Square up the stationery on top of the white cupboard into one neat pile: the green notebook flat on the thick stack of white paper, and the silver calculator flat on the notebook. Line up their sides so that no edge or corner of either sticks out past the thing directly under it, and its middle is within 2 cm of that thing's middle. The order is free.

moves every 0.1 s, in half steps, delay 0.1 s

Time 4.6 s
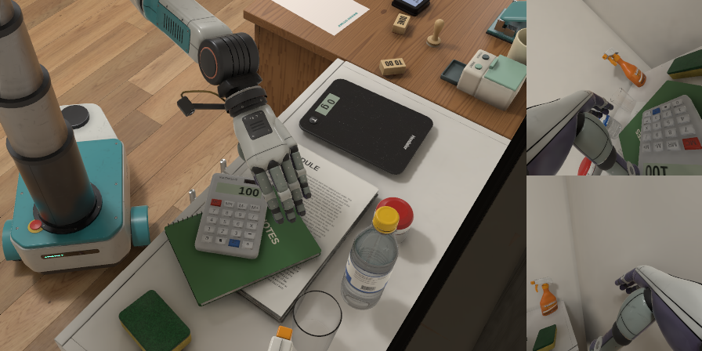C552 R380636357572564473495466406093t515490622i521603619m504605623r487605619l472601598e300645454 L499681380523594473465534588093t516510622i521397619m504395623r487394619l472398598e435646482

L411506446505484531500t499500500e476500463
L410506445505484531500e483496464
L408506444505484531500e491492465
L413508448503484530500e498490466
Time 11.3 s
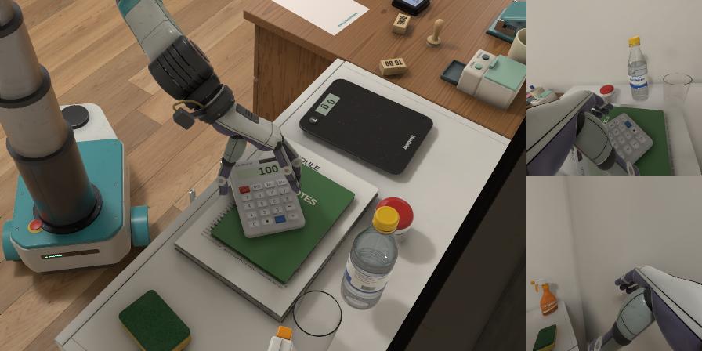C552 R380636357572564473495466406093t515490622i521603619m504605623r487605619l472601598e300645453 L501683392511591459401508492093t515510622i521397619m504395623r487395619l472398598e435647484

L507498517497484500500e506498505
L505498512497488500500e508498507
L503500508
hold
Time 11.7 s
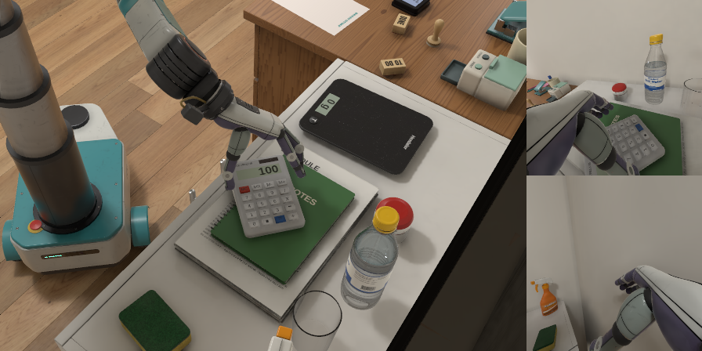C552 R380636357572564473495466406093t515490622i521603619m504605623r487605619l472601598e300645453 L503682395515589458402507480093t515510622i521397619m504395623r487395619l472398598e436646485

hold
hold
hold
R498500499 L500500500
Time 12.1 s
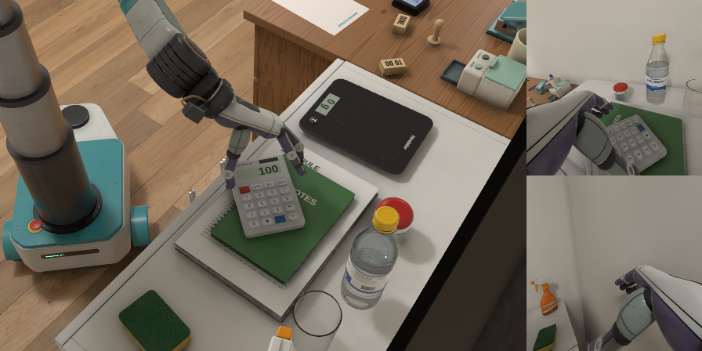C552 R380636357571564473495466406093t515490622i521603619m504605623r487605619l472601598e300645454 L502682395515589458402507480093t515510622i521397619m504395623r487395619l472398598e436646486

R501500498 L503500500
L503500500
hold
hold
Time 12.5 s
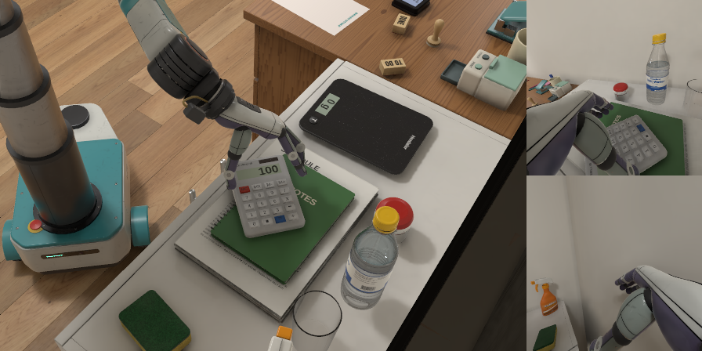C552 R380636357572564473495466406093t515490622i521603619m504605623r487605619l472601598e300645453 L503683395515590458402507480093t515510622i521397619m504395623r487395619l472398598e436646485

hold
hold
Lt500503500i500495498m500498499
Lt500511497i500486492m500490495r500494497l500498499
Lt499520491i500479486m500482489r500489494l499494496
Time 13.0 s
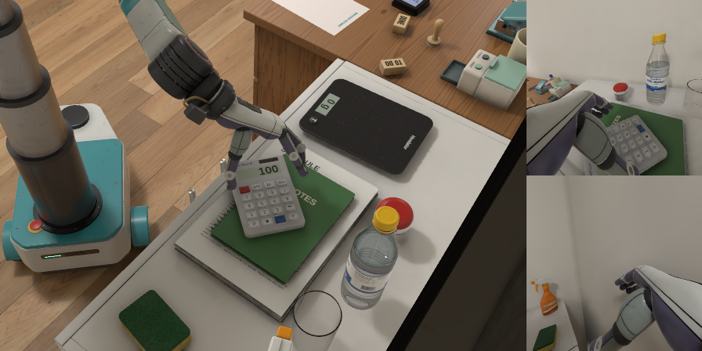C552 R380636357572564473495466406093t515490622i521603619m504605623r487605619l472601598e300645453 L503683395515590458402507480093t515514621i521391617m504392622r487394619l472398598e436646485

Lt500522486i500477482m500476482r500478485l498486489
Lt501516487i500487488m500484487r500479483l497481482
Lt499508491i500493492m500493492r500486488
Lt500503495m500496496r500493493
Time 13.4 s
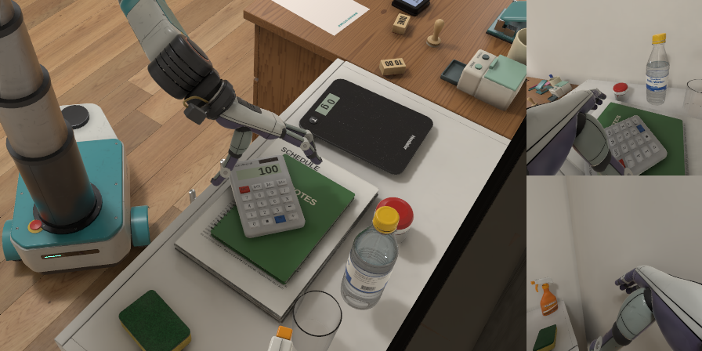C552 R380636357572564473495466406093t515490622i521603619m504605623r487605619l472601598e300645453 L503683395515590458402507480093t515536607i521370601m504370605r487370602l469380582e436646485

Ll499496494
L500502500t500499500i500504503m500502502r500502502l501502503
L500514500t500496503i500508507m500507506r500507506l502506507
L500528500t500492505i500511509m500510509r500510509l503509510
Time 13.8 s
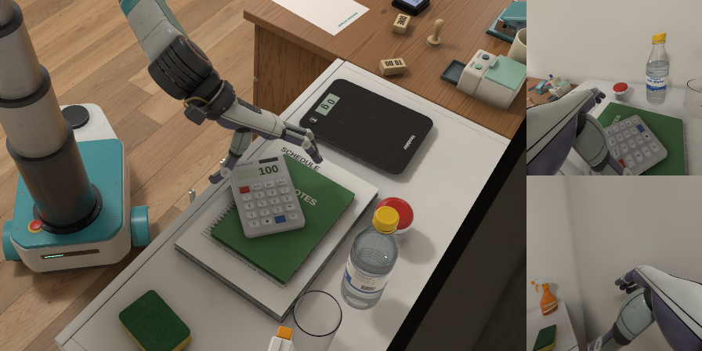C552 R380636357572564473495466406093t515490622i521603619m504605623r487605619l472601598e300645454 L503684395515590458402507480093t515536606i521373602m504371606r487371603l469380582e436646485

L499536502t500491508i500511509m500511509r500511509l502509509
L497534500t500488509i500505504m500505504r500505504l501502502
L497528500t500492507i500504504m500505504r500505504l501501502
L500520500t500496503i500503503m500504503r500504503l501501502
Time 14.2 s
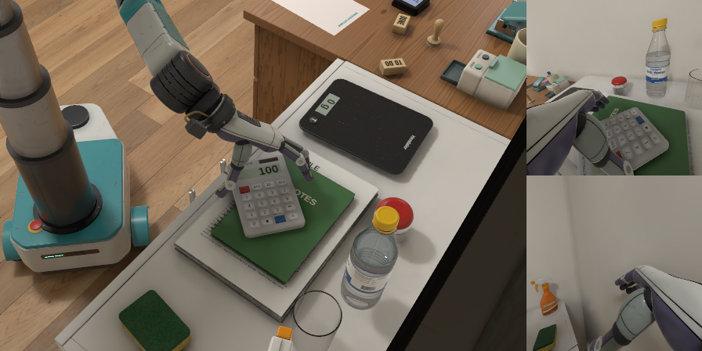C552 R380636357572564473495466406093t515490622i521603619m504605623r487605619l472601598e300645454 L503692395515590458402507480093t515524615i521382610m504381614r487380610l471386588e435647484

Lt500499500
Lt500499499i500502501m500502501r500502501
Lt500497500i500503501m500502501r500502501l500502502
Lt500495502i500506503m500505503r500505503l500505504
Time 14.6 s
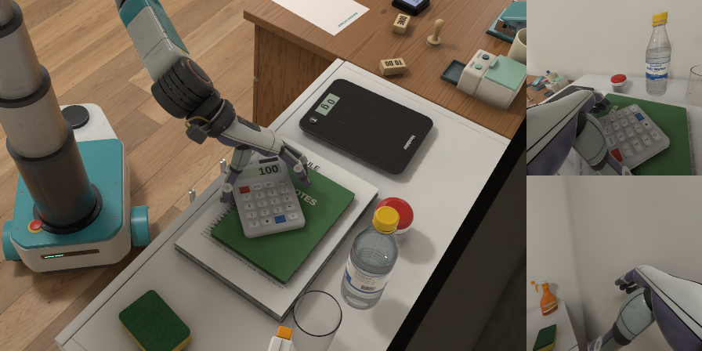C552 R380636357572564473495466406093t515490622i521603619m504605623r487605619l472601598e300645454 L503693395515590458402507480093t515521616i521386613m504384617r487384613l472389591e435647484

L500500500t500492504i500509505m500508505r500508505l500508506
Lt500490505i500510506m500510505r500510505l500509507
Lt500492504i500510505m500511504r500511504l500509506
Lt501494502i500510504m500512502r500511502l500508505
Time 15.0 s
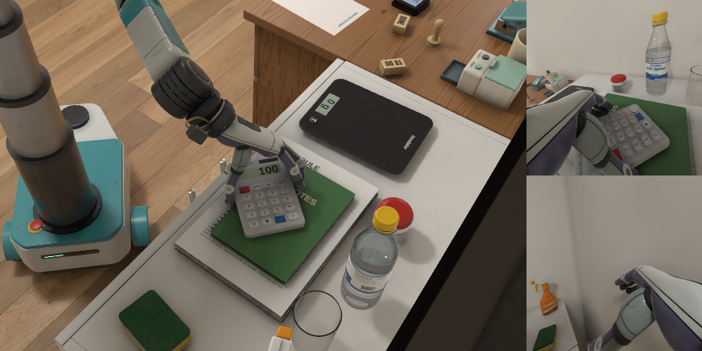C552 R380636357572564473495466406093t515490622i521603619m504605623r487605619l472601598e300645454 L503693395515590458402507480093t515512621i521397619m504395622r487395619l472398598e435646484

Lt500495501i500509503m500507501r500507501l500507504
Lt500503498i500501500m500501500r501500500l500499500
Lt499493500i500502500m500502500r500499500l500499500
L499500502t499484502i500505501m500504500r500502500
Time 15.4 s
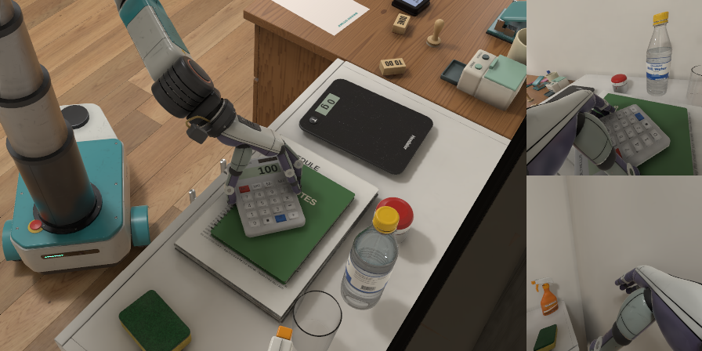C552 R380636357572564473495466406093t515490622i521603619m504605623r487605619l472601598e300645454 L503693395515590458402507480093t515512620i521403621m504399623r488399619l472401600e435646484

L498500499t500478503i500509502m500506501r500503501
L498498499t499482502m500508501r500504501l500501501
Lt498475502i499512502m501518500r500506501
Lm501519500l500502501
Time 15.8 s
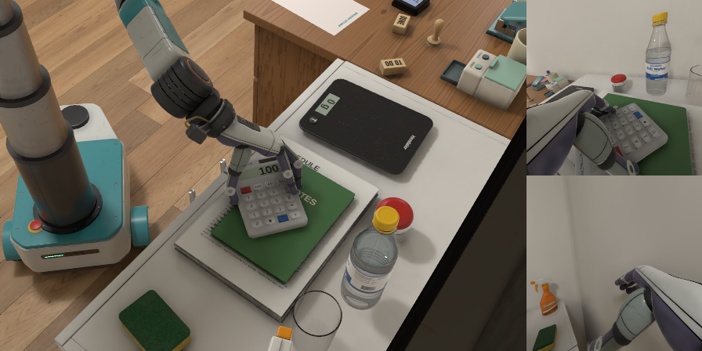C552 R380636357571564473495466406093t515490622i521603619m504605623r487605619l472601598e300645454 L503693395515590458402507480088t516507622i521409623m503398623r487398619l472401600e435647484

Lt497476501i499507501r501506501
Lt496474501
Li499504500m502517500
hold
L499502504
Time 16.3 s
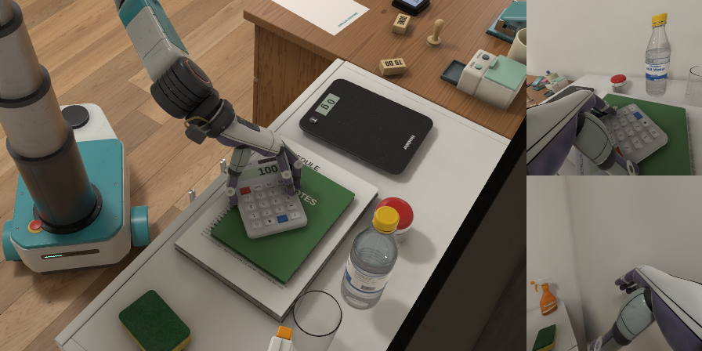C552 R380636357571564473495466406093t515490622i521603619m504605623r487605619l472601598e300645454 L503693395515589458402507480088t516508622i521411623m503399623r487400619l472402600e434647484

hold
Lt495474501i499505501r502506501
hold
hold
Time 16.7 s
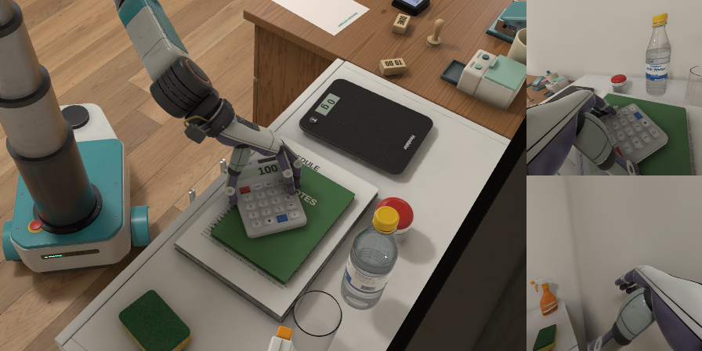C552 R380636357572564473495466406093t515490622i521603619m504605623r487605619l472601598e300645454 L503693395515589458402507480088t516508622i522411623m503399623r488400619l472402600e434647485

L502490501502502501500
L503480500502506501500t494474501i499504500l501501500
L505482497500516500500
L508492494500524500500i499502500l500498499
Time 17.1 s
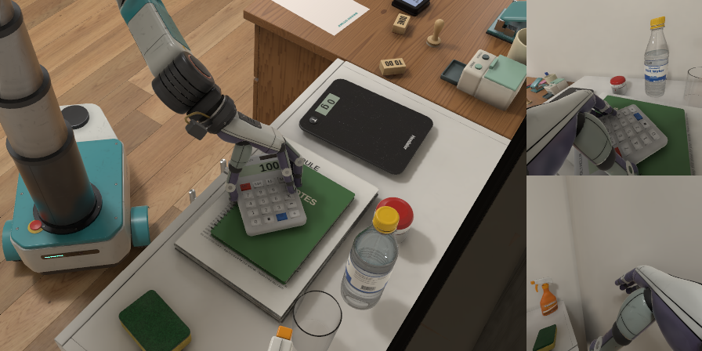C552 R380636357571565473495466406093t515490622i521603619m504605623r487605619l472601598e300645454 L503690394512590457401507486087t514508622i521412623m503399623r488399619l473401600e436646486

R500498503 L511496496500530500500l499497498e544488528
L512498492500534500500
L514500491500534500500t498474501m502518500r501508502
R500498500 L514498491500536500500l500498499
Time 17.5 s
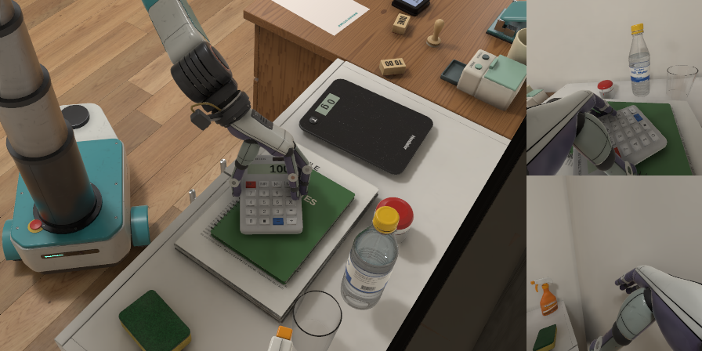C552 R380636357572565473495466406093t515490622i521603619m504605623r487605619l472601598e300645454 L505691393501590456401507511087t513508622i521412623m503399622r488399619l472398598e446643492

L512498492500536500500
L512500492500534500500
R499500502 L509500489499534502500t500474501r500507502
L508498491499534502500
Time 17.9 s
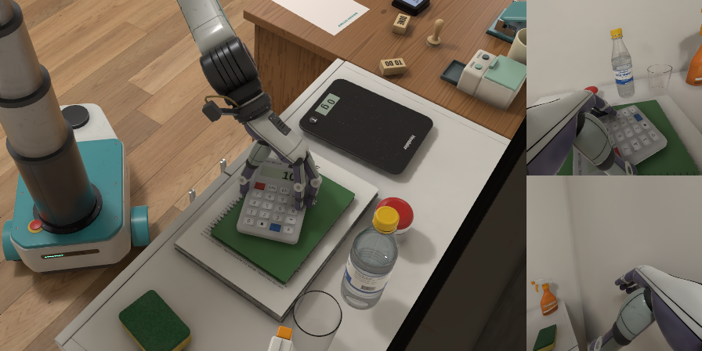C552 R380636357572564473495466406093t515490622i521603619m504605623r487605619l472601598e300645454 L507691390489590457407507537087t513508622i521412623m503399623r488399619l472397597e458637496

L509498492500532500500
L511498494500528500500
L508498494500524500500
L507498495500520500500
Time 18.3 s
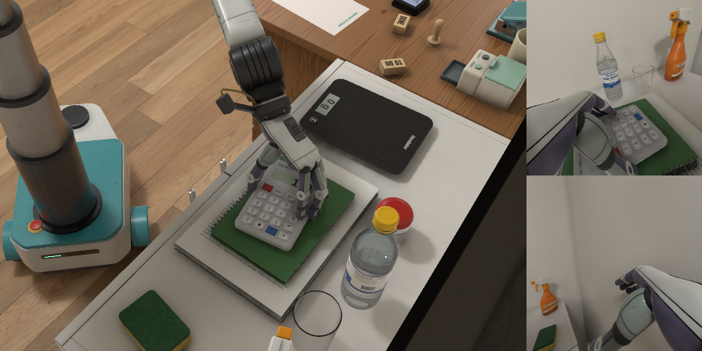C552 R380636357571565473495466406093t515490622i521603619m504605623r487605619l472601598e300645454 L509691389480590461418507557087t514508622i521412623m503399623r488399619l472397597e469628496

L505496497500514500500
L504496498500510500500
hold
hold
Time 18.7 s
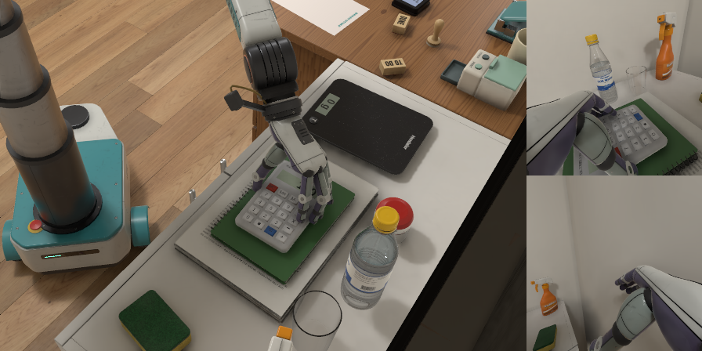C552 R380636357571564473495466406093t515490622i521603619m504605623r487605619l472601598e300645454 L510691388477590463423507563087t514508622i521412623m503399623r488399619l472397597e474624495

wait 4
L498498499
hold
hold
hold
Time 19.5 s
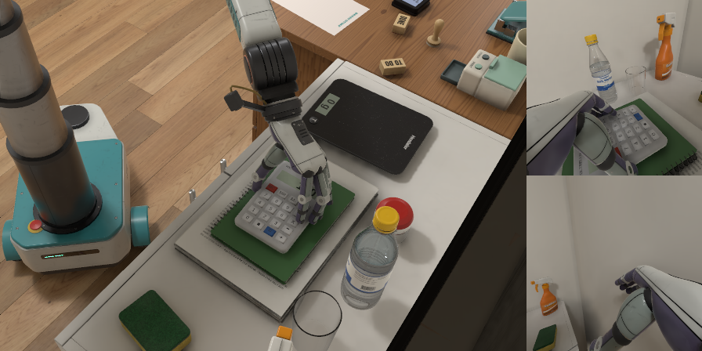C552 R380636357572564473495466406093t515490622i521603619m504605623r487605619l472601598e300645454 L510691388477590463423507563087t514508622i521412623m503399623r488399619l472397597e473625494

L500502500500502500500
L498506499500504500500
L498506499
L500506500t499481502m502514501r500505501
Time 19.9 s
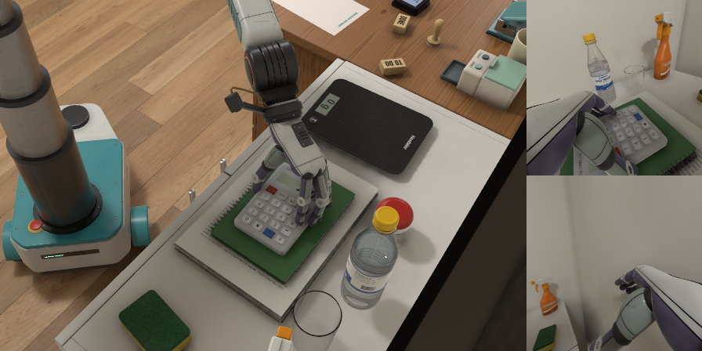C552 R380636357571564473495466406093t515490622i521603619m504605623r487605619l472601598e300645454 L510692388476590463424507565087t514508622i521412623m503399623r488399619l472397597e474624494

Lt499494501i499501500m501505500r500502500
L499502502t500501500i500499500m500499500r500499500
Ll500499499
Lt500501500i500499500m500499500l500498499
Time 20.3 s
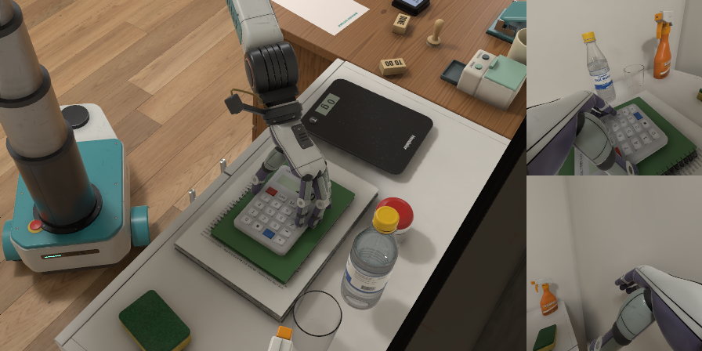C552 R380636357572564473495466406093t515490622i521603619m504605623r487605619l472601598e300645454 L510693388476590463424507565090t515509622i522412623m503397622r487397619l472396597e473624493

Li500498500r501499500
Lt499503499i500496499m500497500r501500501l500497498
L502500501t499507497i499490498m500494499r500494498l500494495
L500500500t500509495i499483495m501491496r500490496l500492494
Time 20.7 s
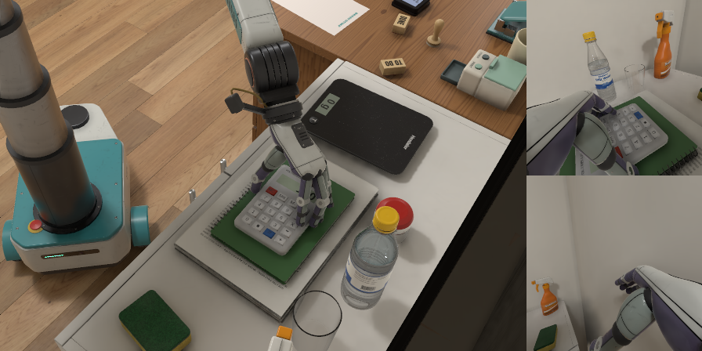C552 R380636357572564473495466406093t515490622i521603619m504605623r487605619l472601598e300645454 L510693388476590463424507565093t514513621i522408622m503394622r488395619l472393594e474624494

L498500499t501509495i499480492m501491495r500492496
L498498499t500505497i500486493m500496497r500494496l499495495
Lt500501499i500494496r500498499l499498498
Lt500498501m500502501r499500500
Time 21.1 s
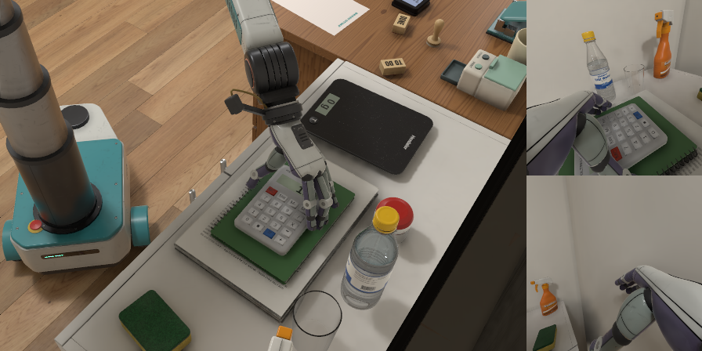C552 R380636357571564473495466406093t515490622i521603619m504605623r487605619l472601598e300645454 L510693388476590463424507565093t515521616i521389615m504387618r488386614l471385588e473624493

Lt501497501i500501500r500501501l500501501
R502500501 Lt501497502l501502502
Lt501498501l501503503
hold
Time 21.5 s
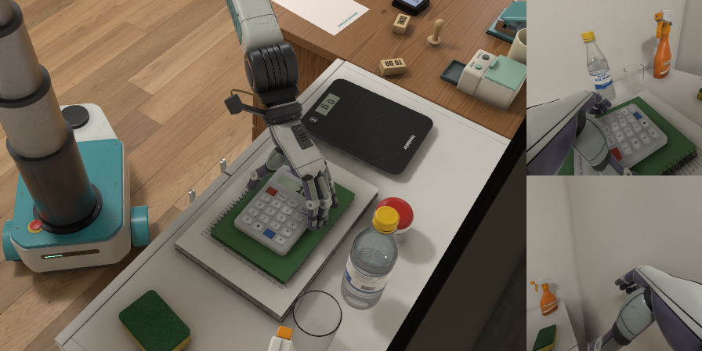C552 R380636357571564473495466406093t515490622i521603619m504605623r487605619l472601598e300645454 L510693388476590463424507565093t515518618i521390615m504388619r488387615l472387590e474624493

L502496501l500503502
R500498500 L500480500l500502502
L499462502t499500500l500503502
L496446507e522480527
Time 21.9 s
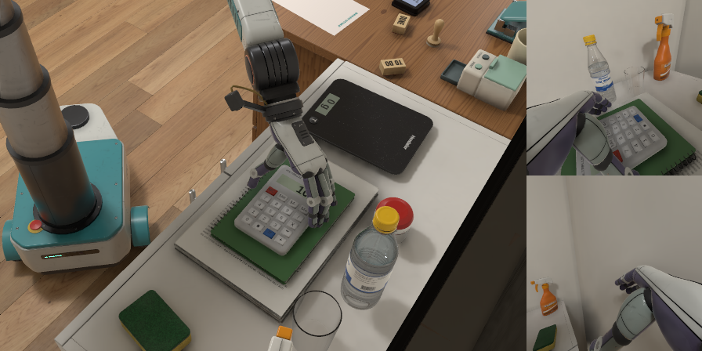C552 R380636357572564473495466406093t515490622i521603619m504605623r487605619l472601598e300645454 L510688388476590463424507565093t516517618i521390615m504388619r488387615l472390593e475623495

L487434515e524476540
L470434535e514478560
L454438555e506482575
L447444560
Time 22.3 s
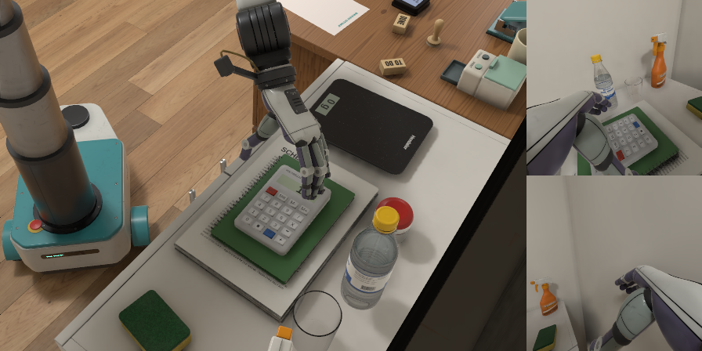C552 R380635357572564473495466406093t515490622i521603619m504605623r487605619l472601598e300645454 L503674395477590463424507565093t515517618i521390615m504388619r488387615l472392593e478619508

R500500500 L450450554
R500500500 L458456548
R500500500 L465464543
L471472533
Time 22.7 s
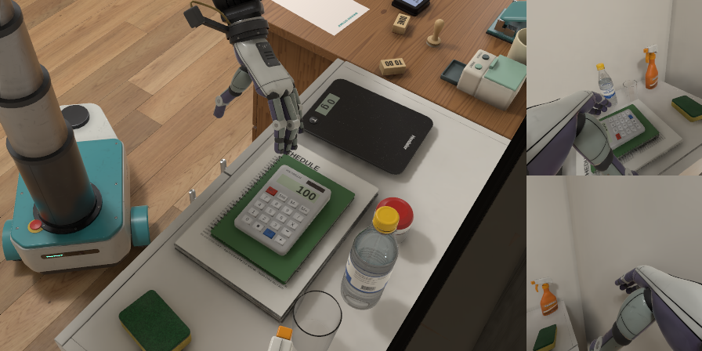C552 R380636357572564473495466406093t515490622i521603619m504605623r487605619l472601598e300645453 L494664406477590463424507564093t515517618i521390615m504388619r488387615l472392593e476616522

L479480524
L488490514
L496496505
hold
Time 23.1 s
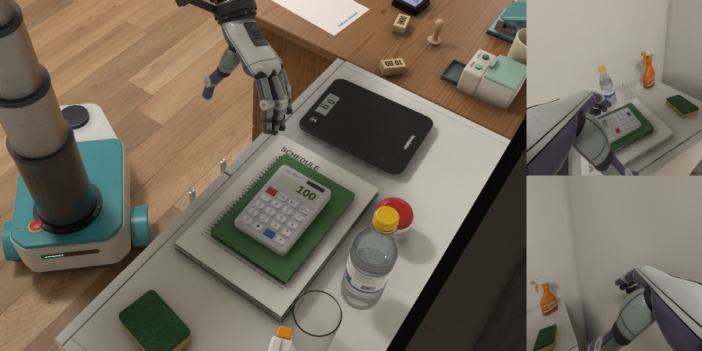C552 R380636357572564473495466406093t515490622i521603619m504605623r487605619l472601598e300645454 L491661410476590463424507565093t515517618i521390615m504388619r488387615l472392593e475615526

hold
hold
hold
hold
